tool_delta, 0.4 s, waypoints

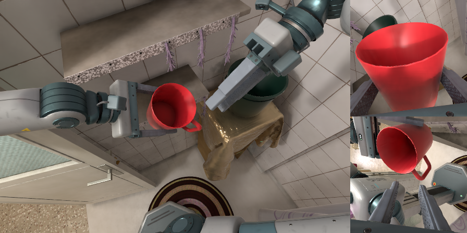R 67 308 205, -66 69 -32, 60 73 32, 40. L -60 401 248, 67 68 31, 9 35 -93, 104. Camera 824, -9 86 50, 99 10 0

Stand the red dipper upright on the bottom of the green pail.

R523449515450522456500 L500500500500500500498
